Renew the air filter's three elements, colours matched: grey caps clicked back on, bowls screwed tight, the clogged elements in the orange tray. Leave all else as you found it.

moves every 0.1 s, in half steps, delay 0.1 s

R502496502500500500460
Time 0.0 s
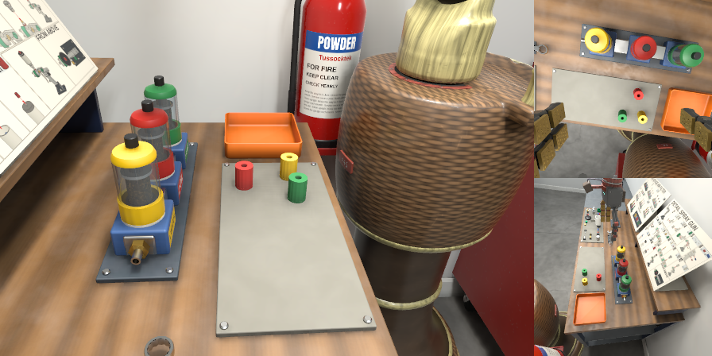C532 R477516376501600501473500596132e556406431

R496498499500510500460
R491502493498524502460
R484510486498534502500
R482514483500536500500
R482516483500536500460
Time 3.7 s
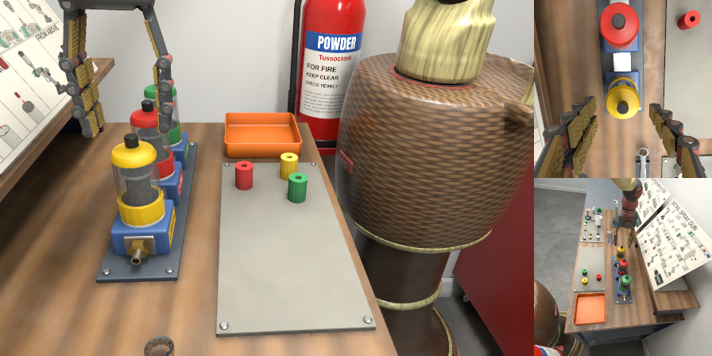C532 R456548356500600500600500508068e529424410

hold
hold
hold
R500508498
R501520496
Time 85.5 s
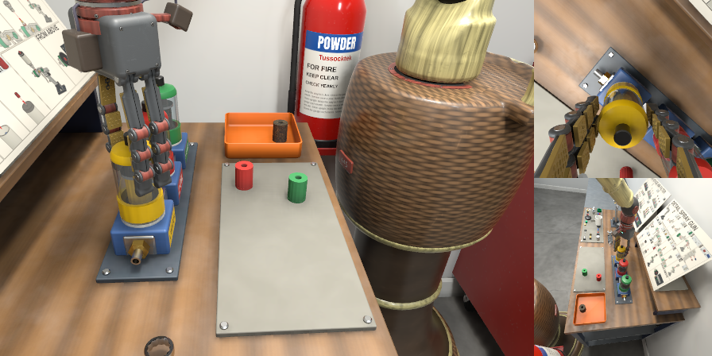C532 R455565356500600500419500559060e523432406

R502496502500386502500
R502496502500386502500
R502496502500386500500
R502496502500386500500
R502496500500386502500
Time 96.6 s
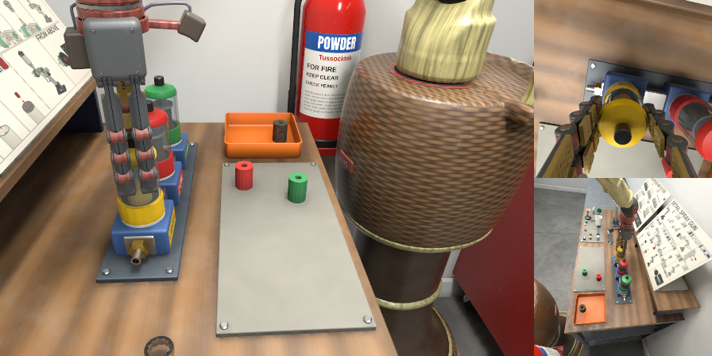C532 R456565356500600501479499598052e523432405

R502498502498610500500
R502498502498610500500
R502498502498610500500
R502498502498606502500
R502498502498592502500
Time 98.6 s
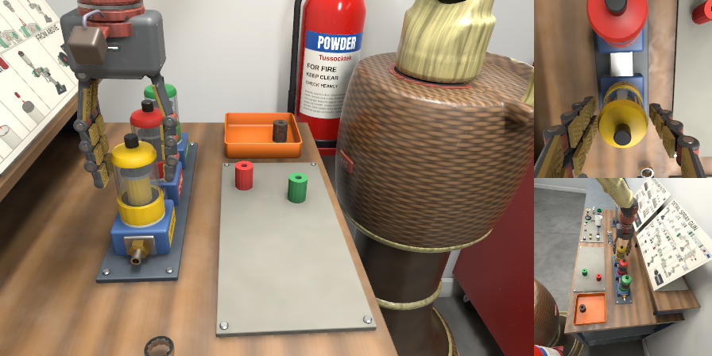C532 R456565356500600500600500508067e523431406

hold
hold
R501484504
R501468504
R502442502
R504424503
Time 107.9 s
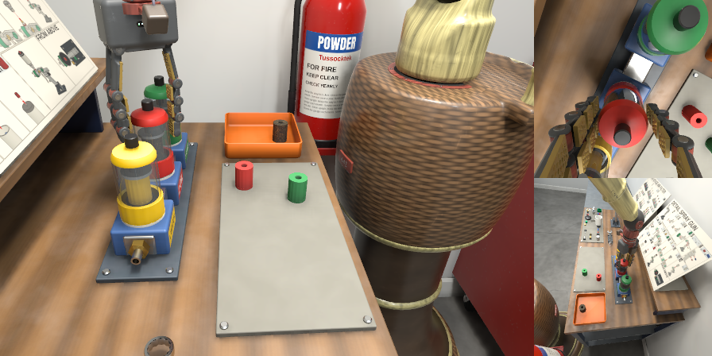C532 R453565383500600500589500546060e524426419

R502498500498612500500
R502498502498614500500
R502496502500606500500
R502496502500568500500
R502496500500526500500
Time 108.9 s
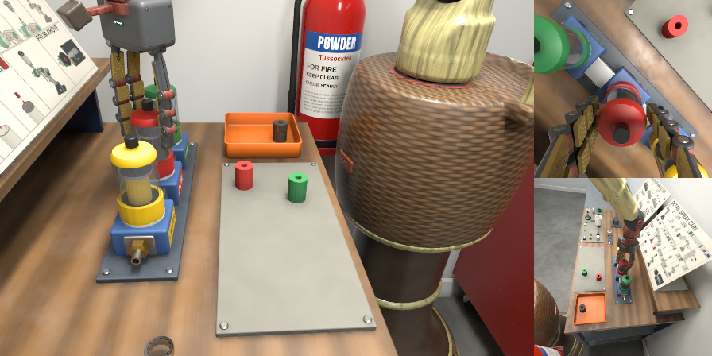C532 R453565383500600500580500439060e524426419

hold
hold
hold
hold
hold
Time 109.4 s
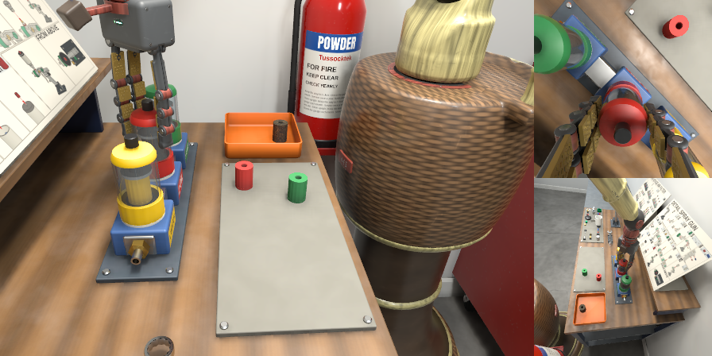C532 R453565383500600500580500440053e524426419

hold
R502498502500454500500
R502498502500408500500
R502498502500386500500
R501498504500386500500
R501498504500386500500
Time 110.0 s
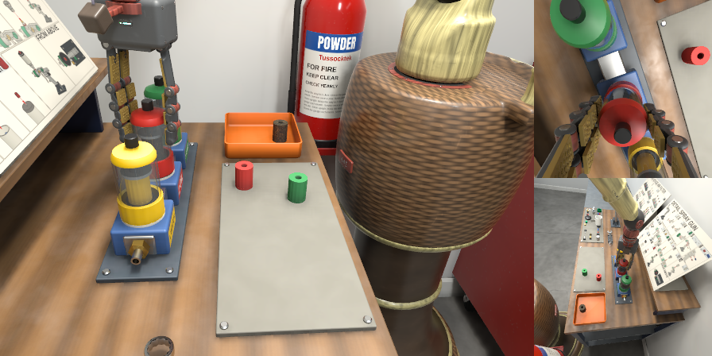C532 R453565383500600500599500488053e524426419

R501498504500388500500
R499498504500388500500
R499498504500386500500
R499498504500386502500
R497498504500386502500
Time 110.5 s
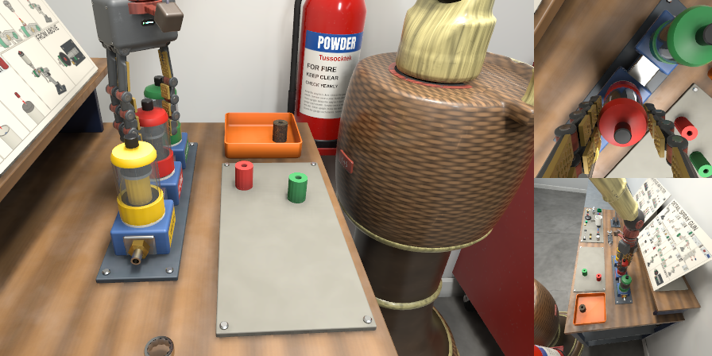C532 R454565383500600500562500579053e524426419

R497498504500386502500
R498498502500386502500
R498498502500386502500
R498498502500386502500
R496498501500386502500
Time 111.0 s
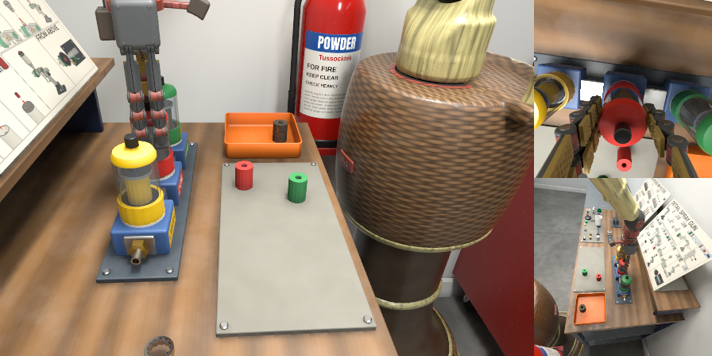C532 R454565383501600500464500593053e524427419

R496498499500386502500
R498498500500386502500
R498498500500388502500
R498498500500388502500
R498498498500386502500
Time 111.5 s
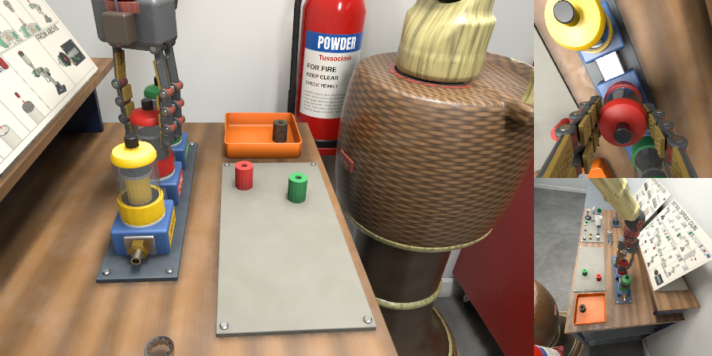C532 R453565383501600500402501518053e524427419

R498498498500386502500
R500498498498386502500
R500498498498386502500
R500498498498386502500
R502498498498386502500
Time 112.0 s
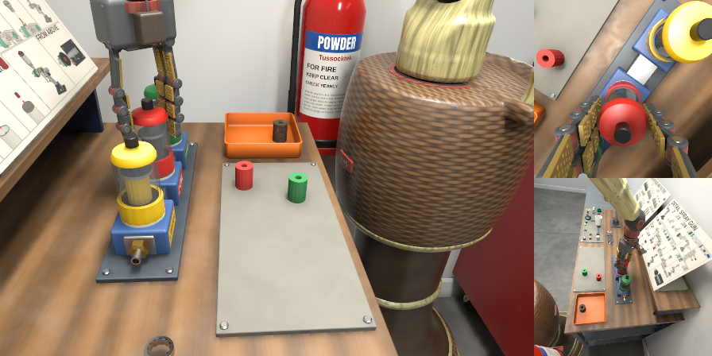C532 R453565383501600501434501425053e524427419

R502498498498394502510
R502498498498432502508
R502498500498474502500
hold
Re485496492
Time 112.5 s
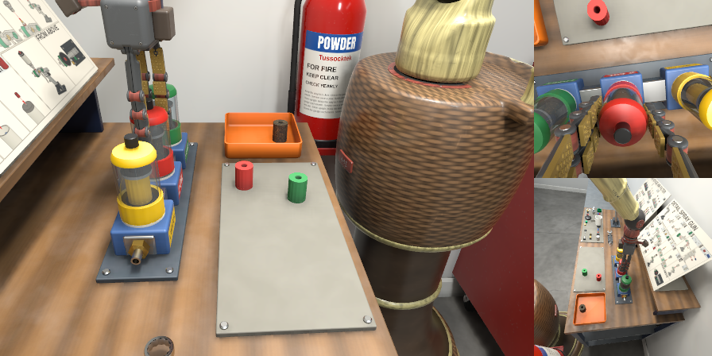C532 R453565383501600501500501400053e524427419

hold
R501496504500508500500
R501496504500546500500
R502496502498588500500
R502498502498610500500
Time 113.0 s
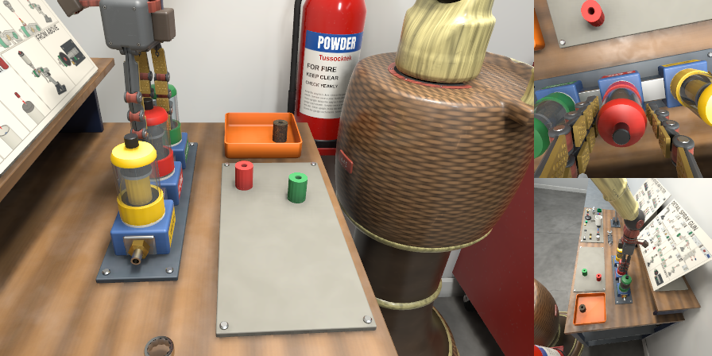C532 R453565383500600500487500401061e524426419

R502498502500612500500
R502498502500612500500
R502496502500614500500
R501496504500614500500
R501496504498614500500
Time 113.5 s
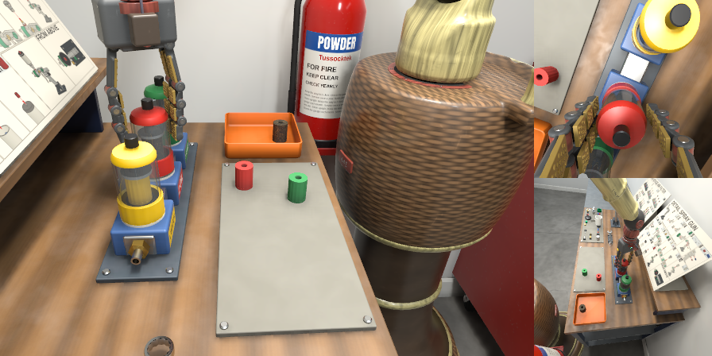C532 R453565383500600500409500459061e524426419

R501498504498614500500
R501496504500614500500
R502496502500612500500
R502496502498612500500
R502498502498614500500
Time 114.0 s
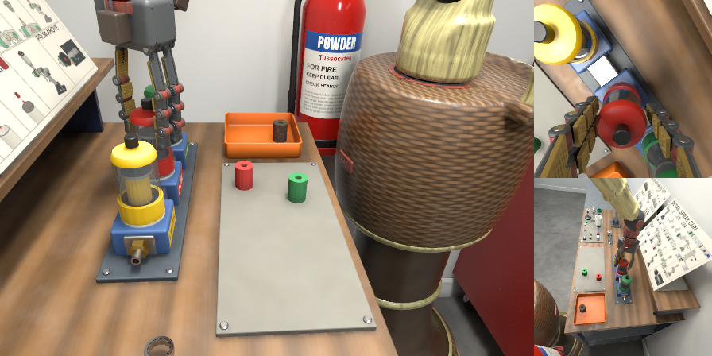C532 R453565383500600500418500557061e524426419

R501496504498614500500
R504496503500612500500
R504496503500612498500
R502496502498614500500
R502498502498614500500
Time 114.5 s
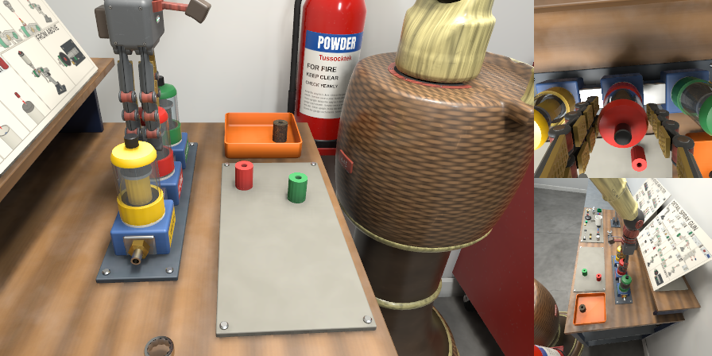C532 R453565383500600500506500600061e524426419

R504498503498614500500
R502496502500614500500
R502496502500614500500
R502496500498612500500
R502496500498612500500
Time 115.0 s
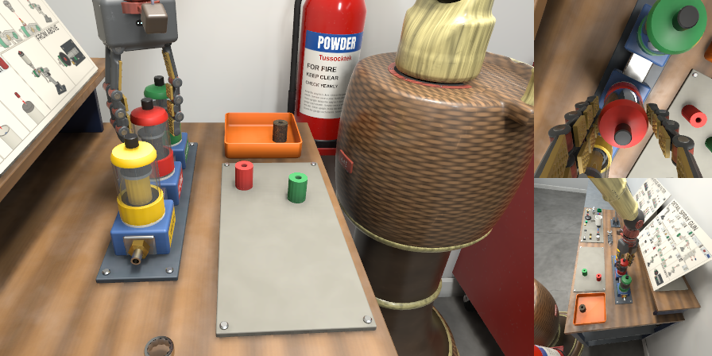C532 R453565383500600500589500546061e524426419

R502496502498614500500
R502496502500614500500
R502496502500606500500
R500496500500566500500
R502498502500526500500
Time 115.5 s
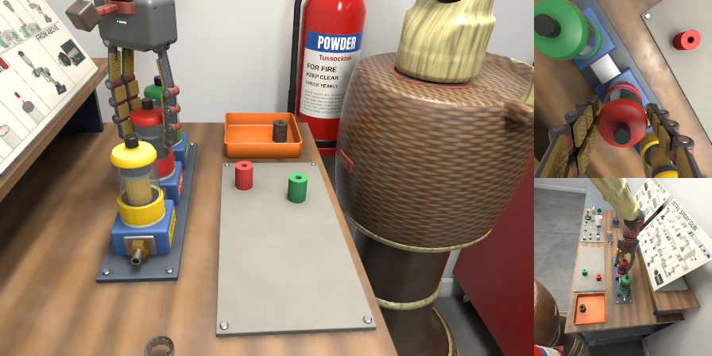C532 R453565383500600500586500449061e524426419

hold
R502496502500500500481
hold
hold
hold
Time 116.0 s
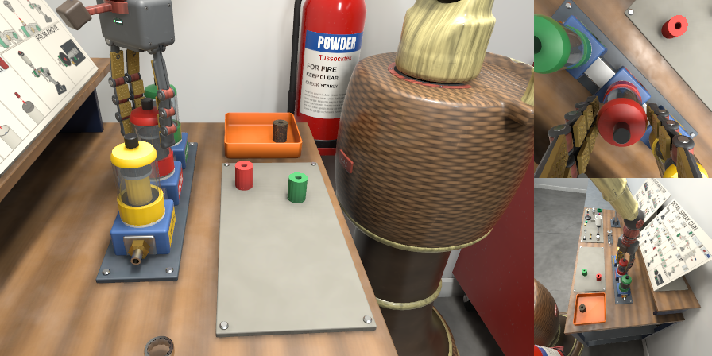C532 R453565383500600501580500439061e524426419

hold
hold
hold
hold
hold
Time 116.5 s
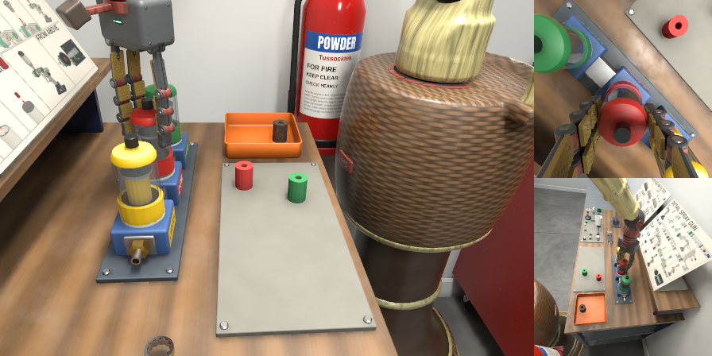C532 R453565383500600501580500440053e524426419

hold
hold
hold
R502498502498454500500
R502498502500408500500
R501498504500388500500
